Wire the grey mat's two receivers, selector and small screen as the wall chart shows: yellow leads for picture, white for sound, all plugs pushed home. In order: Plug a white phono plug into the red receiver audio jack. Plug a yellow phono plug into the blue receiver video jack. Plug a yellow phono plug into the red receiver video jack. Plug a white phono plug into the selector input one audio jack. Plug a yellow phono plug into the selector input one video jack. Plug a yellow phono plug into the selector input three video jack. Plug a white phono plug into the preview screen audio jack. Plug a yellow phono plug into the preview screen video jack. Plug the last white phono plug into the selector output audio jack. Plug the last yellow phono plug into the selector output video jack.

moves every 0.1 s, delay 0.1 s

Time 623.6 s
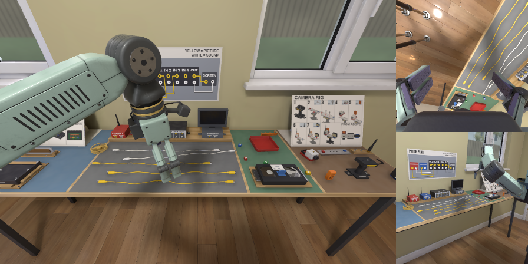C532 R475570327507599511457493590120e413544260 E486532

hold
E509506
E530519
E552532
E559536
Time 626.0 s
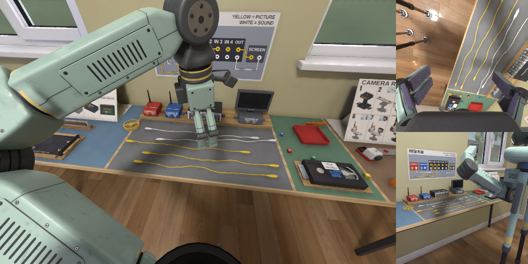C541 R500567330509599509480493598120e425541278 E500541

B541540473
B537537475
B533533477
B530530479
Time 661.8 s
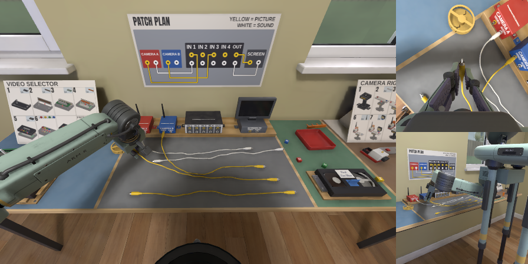C541 R435615355480591535561483578010e410558250 E500541

R488499527498517508500e502498517
R488500526496518507500
R488501525495518506500
R489503524493518505500
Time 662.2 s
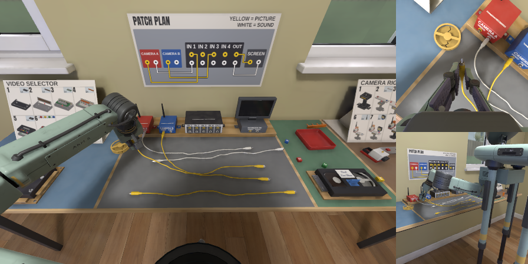C541 R430615365479591536580494560010e411557258 E500541

R490505522492517504500
R490506521491517502500
R491506518490516501500
R492506517489516499500e507503528
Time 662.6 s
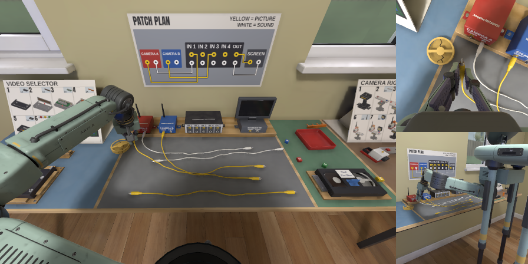C541 R427616374483594531591503542010e412559268 E500541

R493507515488515498500
R493508513488515497500
R494510512488514497500
R495511512488513496500
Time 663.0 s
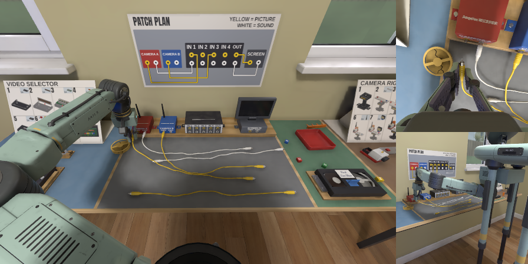C541 R423620381493599515598505517010e415562280 E500541

R496512513489512496500
R497514512492509497500
R499513510496504498500
R499508506
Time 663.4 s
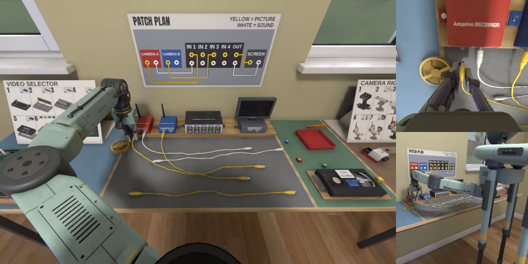C541 R422625386500600502600500501010e421566293 E500541

R500503502
hold
hold
R499500500500501500500
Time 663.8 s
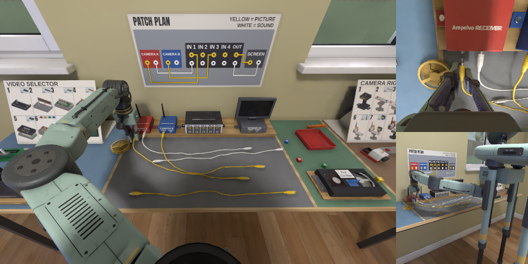C541 R422627387500600502600500501010e422568295 E500541

hold
R500500500
hold
R500500501
R500500504
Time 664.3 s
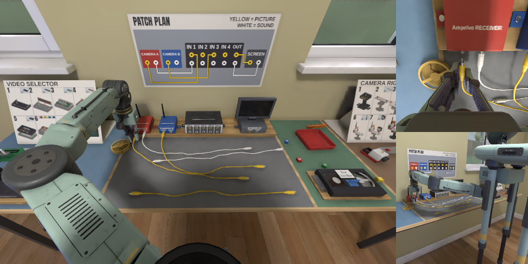C541 R421627387500600502600500500010e422568295 E500541

R501500507
R501500509
R501499509
hold
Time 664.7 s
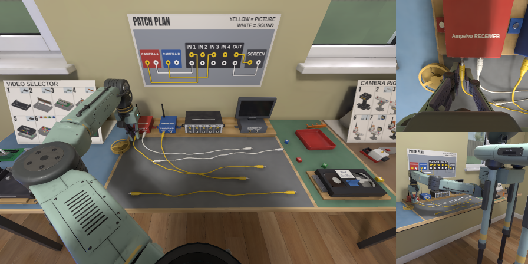C541 R422627389500600501600500501010e424569298 E500541

R500499503
hold
hold
R500499505
R500499508
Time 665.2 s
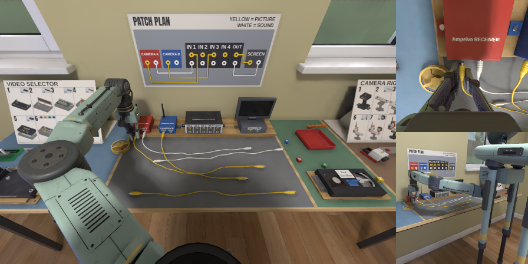C541 R422627390500600501600500501010e425569299 E500541

R500499509e506497507
R500500509
R500500509
hold
